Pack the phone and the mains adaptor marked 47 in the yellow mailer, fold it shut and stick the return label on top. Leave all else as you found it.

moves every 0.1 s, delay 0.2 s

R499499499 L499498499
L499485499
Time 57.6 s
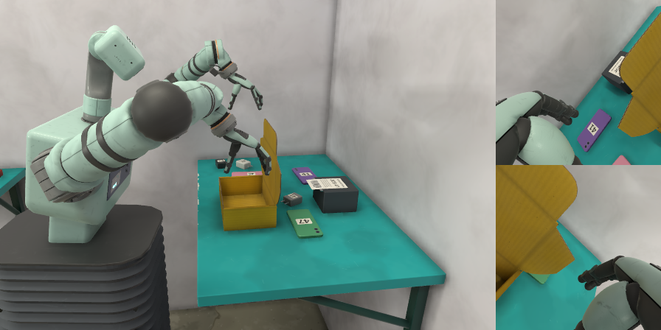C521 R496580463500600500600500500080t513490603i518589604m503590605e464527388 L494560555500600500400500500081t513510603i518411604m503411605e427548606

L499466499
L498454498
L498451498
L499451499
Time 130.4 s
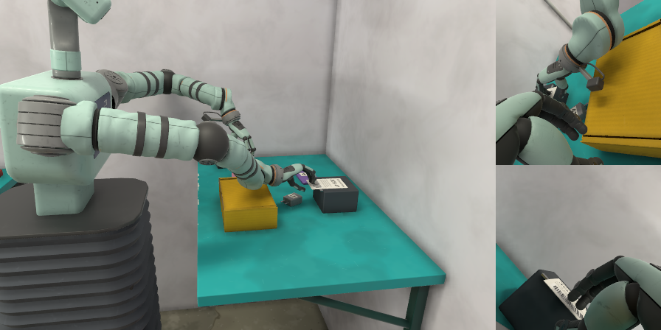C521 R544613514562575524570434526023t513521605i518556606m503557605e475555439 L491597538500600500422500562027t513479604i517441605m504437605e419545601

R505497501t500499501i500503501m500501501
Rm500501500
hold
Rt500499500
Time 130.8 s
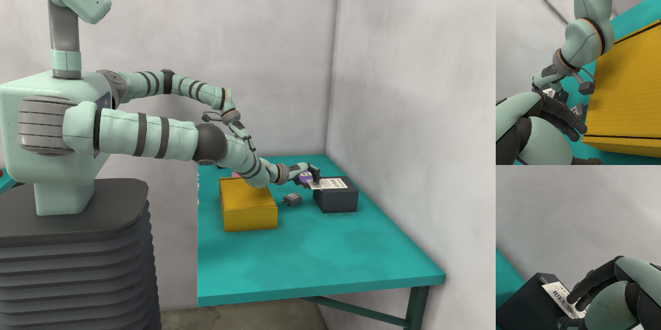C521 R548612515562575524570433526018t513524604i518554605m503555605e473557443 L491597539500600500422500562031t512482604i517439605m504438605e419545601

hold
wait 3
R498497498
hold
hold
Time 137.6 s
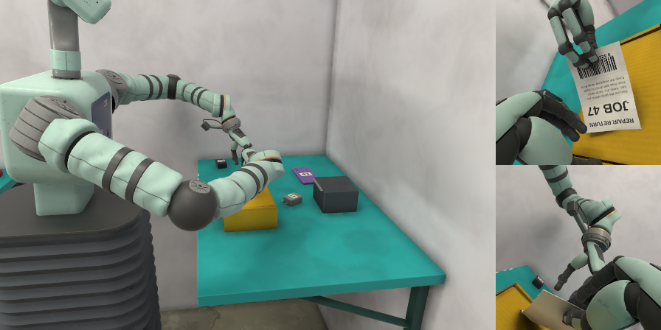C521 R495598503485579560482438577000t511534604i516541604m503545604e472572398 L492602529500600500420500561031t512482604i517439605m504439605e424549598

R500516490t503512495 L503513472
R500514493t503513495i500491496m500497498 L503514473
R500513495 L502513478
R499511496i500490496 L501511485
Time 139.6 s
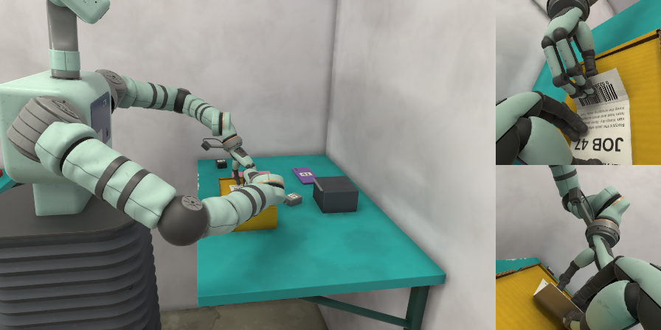C521 R496610497485579560482438577001t511532603i514544604m504546604e468578396 L494612513501600499420501560031t512482604i518438606m504439605e434561588

Rt502491501i502505501m500504501
hold
Rt503497500i502501500
R499498500t503499500 Lm499498501
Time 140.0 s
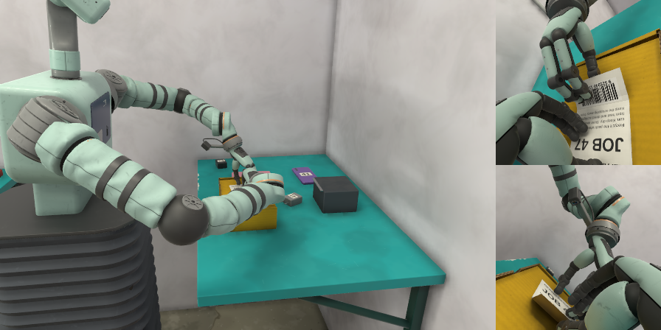C521 R496609498485579560482438577020t511521604i516553605m504554605e468578396 L494612513501600499420501560032t512482604i518438606m504438605e434561588

Rt503500500 Li500498500
Rt502501501
Rt502502501
Rt502503500 Li500498500
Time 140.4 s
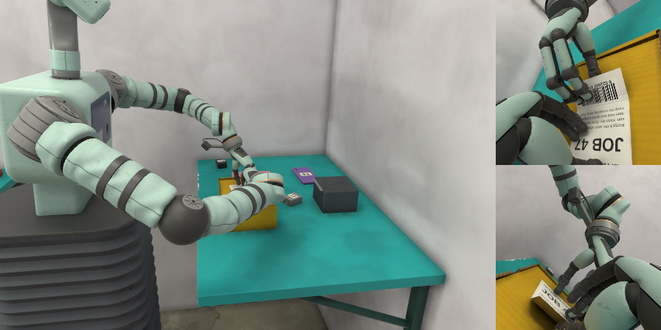C521 R496609498485579560482438577022t512519604i518554605m504554605e468578396 L494612513501600499420501560032t512483604i518438605m503438605e434561588

Rt502504500
R500499500t500504500
Li499499501m500498502
Rt499501500
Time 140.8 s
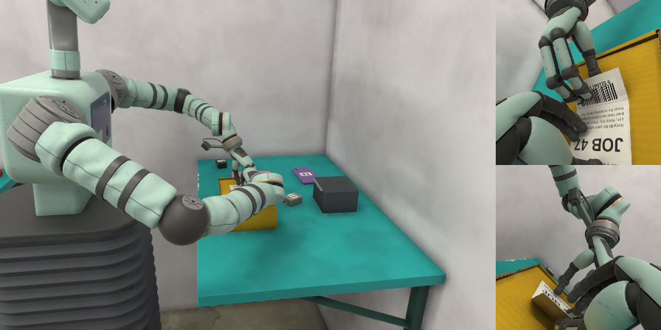C521 R496609498485579560482438577019t514523605i518554605m504554605e468578396 L494612513501600500420501560032t512483604i518438605m503438605e434561588

R500498498 Lm501499502
R500497497
R500497494 Li500499500m501498501
R500497490
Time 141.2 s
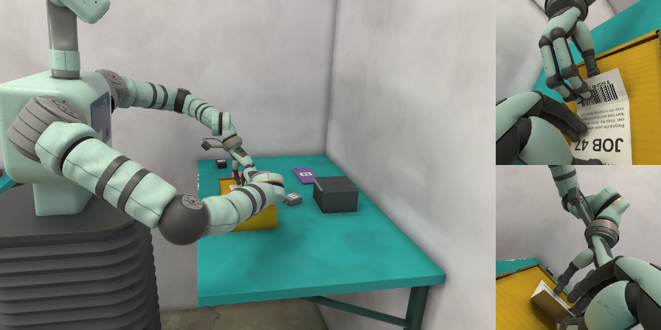C521 R496609497485579560482438577017t513524605i518554605m504554605e468578396 L494612513501600500420501560032t512483604i517438606m503439606e434561588

R501496486
R502495483500501500500
R502492476500506500500 L499503498
R501488470499512500500 L499502496i500499500
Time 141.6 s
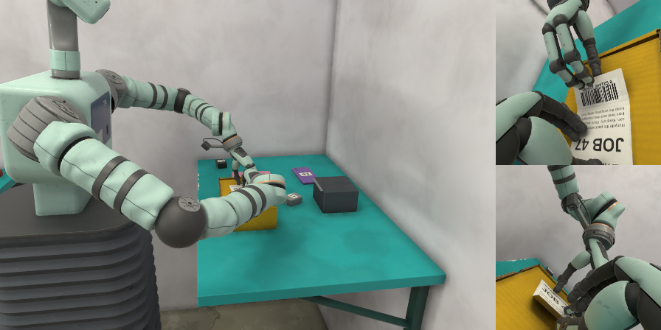C521 R497608491486579560483438577017t513524605i518554605m504554605e467576390 L494612513501600500420501560032t512483604i518438606m504439605e434561588

R498484469498515500500 L499502490
R494480471499515500500 L500501485
R492478472499514500500e484482465 L501501482m500496501
R491478473499514501500 L502501480i501498500
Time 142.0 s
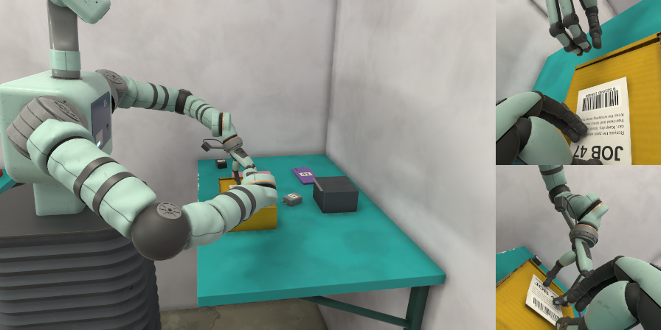C521 R497601478499580560499440580017t513524605i518554605m504554605e461571373 L495612509501600500420501560031t512483604i517439605m504440605e437562586

R491477475499514500500 L502501481
R490478475499514500500 L501501483m500496501
R490478475499514500500 L500501487
R491479477499514501500 L500499492i500498500m500495501
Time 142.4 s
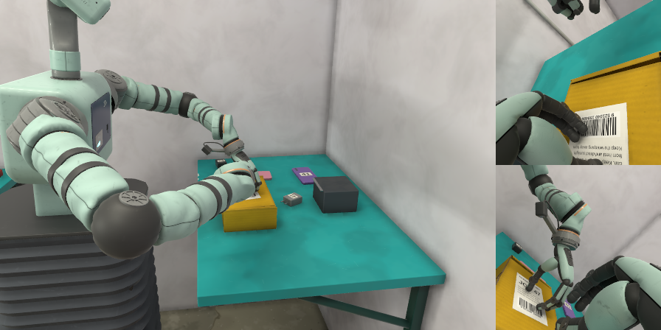C521 R493592466512581557517442579018t513524605i518554605m504554605e454555359 L496612501500600500420500560031t512483604i518439605m504439605e442563580

R495486487499509501500 L500491497
R498494497 L499484500i499500500
L499487501i500501500m500502500
hold
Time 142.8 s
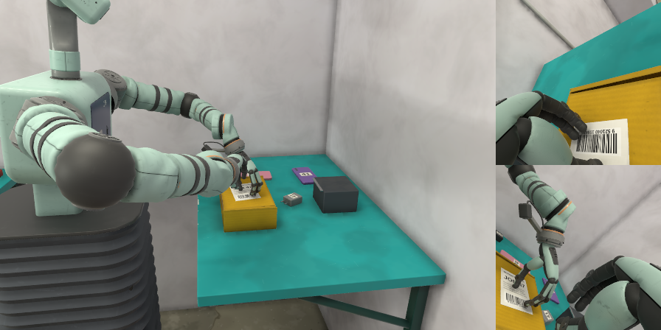C521 R491586460519582554528443577018t513524605i518554605m504554605e451537355 L496609499500600500420500560034t512483604i518437605m504435606e444562579

Li500501500m500503499
hold
hold
hold
R499499502 L499499501
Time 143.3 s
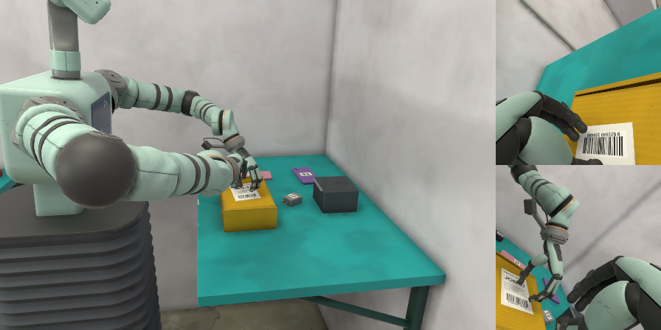C521 R491586460519582554528443577018t513524605i518554605m504554605e451537355 L496608499500600500420500560032t512483604i518438605m504438605e444561579

R499499503 L499499502
R499499502
hold
hold
Rt499499500i500502501m500502500 L497480504t500503500i500498500m500498500
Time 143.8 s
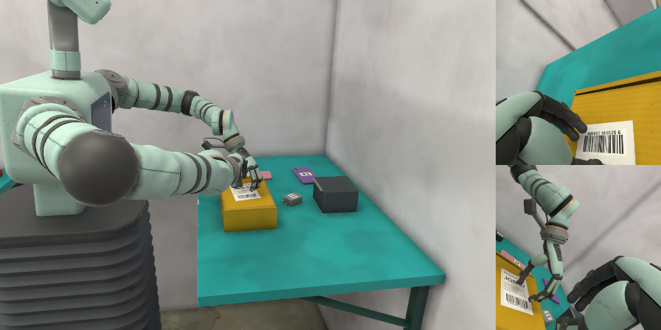C521 R491586460519582554528443577018t513524605i518554605m504554605e452537356 L496608500500600500420500560032t512483604i518438605m504438605e443561580

Rt499493500i500508501m500507500 L494463511t500508500i500492500m500492500
Rt500488500i500513500m500513500 L487464525t500513500i500487500m500487500
Rt500484500i500516500m500516500 L481471537t501517500i500484500m500484500
Rt500482500i500517500m500518500 L479475543i500488500m500488500
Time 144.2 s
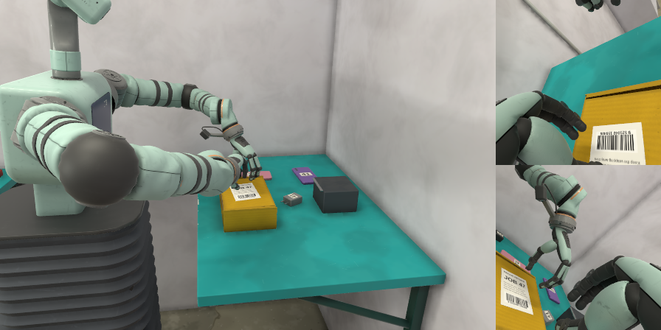C521 R492586460519582554528443577025t512520605i518559606m504559605e452537356 L494598503500600500420500560041t512487604i518434605m504434605e443556582

Rt500484500i500514500m500514500 L478476545
Rm500509500 L478476545t500503500
Rt500495499 L480477541
L488485524
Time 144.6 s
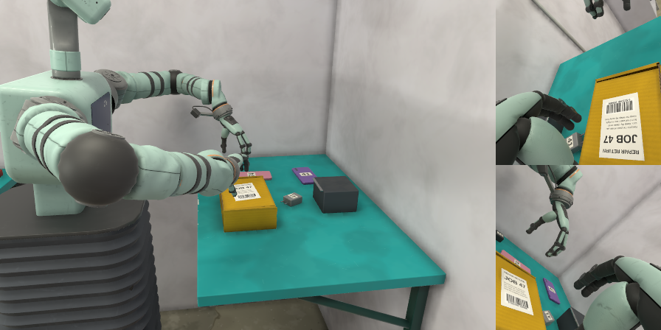C521 R491586460519582554528443577065t513500605i518578606m504578606e452537356 L485587522501600500420501560069t513502604i518420605m503420605e428544596

L496494508
L500499501
hold
hold
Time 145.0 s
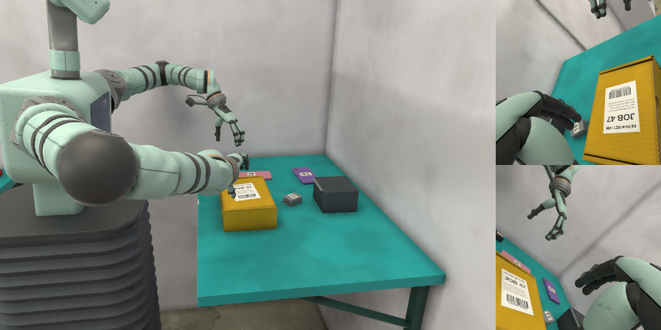C521 R491586460519582554528443577070t513498604i518580606m504581605e452537356 L481582531500600500420500560070t513502604i518419605m503419605e416537602

hold
L497498500
R498498499
R498498499
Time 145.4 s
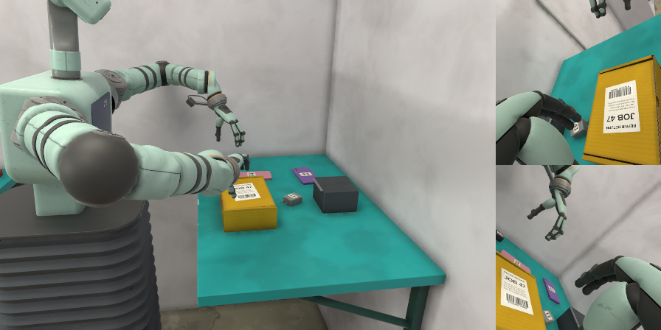C521 R491586460519582554528443577070t513498604i518580606m504581605e452537356 L481582531500600500420500560070t513502604i518419605m503419605e416537602

hold
hold
hold
hold
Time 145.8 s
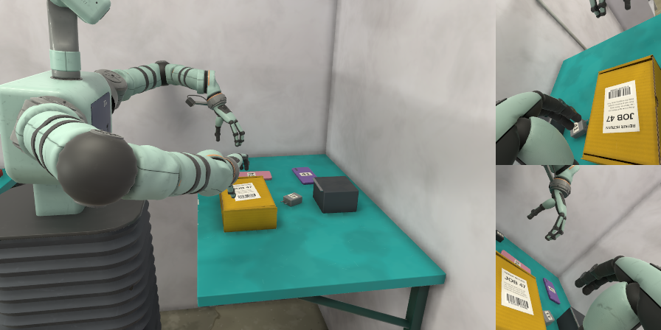C521 R491586460519582554528443577070t512498604i518580606m504581605e451537355 L481582531500600500420500560070t513502604i518419605m503419605e416537602

hold
hold
hold
hold
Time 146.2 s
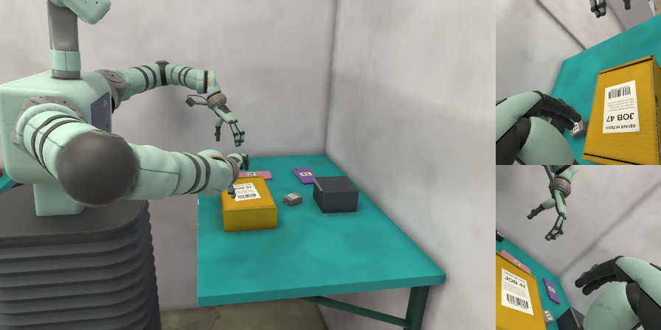C521 R491586460519582554528443577070t512498604i518580606m504581605e451537355 L481582531500600500420500560070t513502604i518419605m503419605e416537602

hold
hold
hold
hold
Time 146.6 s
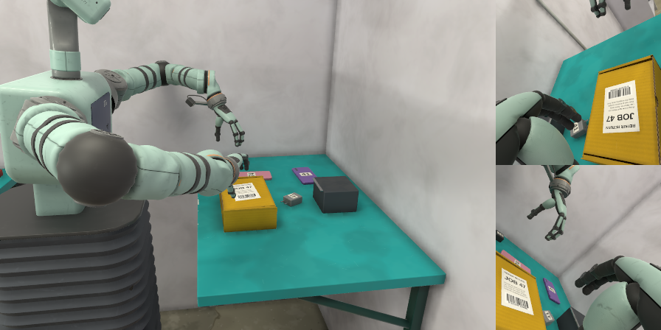C521 R491586460519582554528443577070t513498604i518580606m504581605e451537355 L481582531500600500420500560070t513502604i518419605m503419605e416537602

done
